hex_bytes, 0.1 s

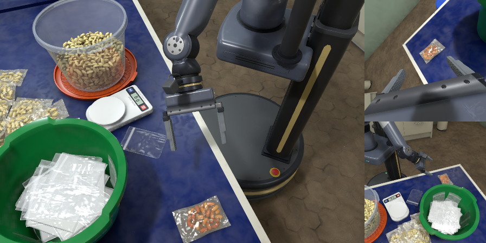R 35 592 390, 17 67 -72, -97 25 0, 110. Camera 1510, 0 80 61, 100 0 0

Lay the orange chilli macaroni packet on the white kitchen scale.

7F97EA86E7427C1884000
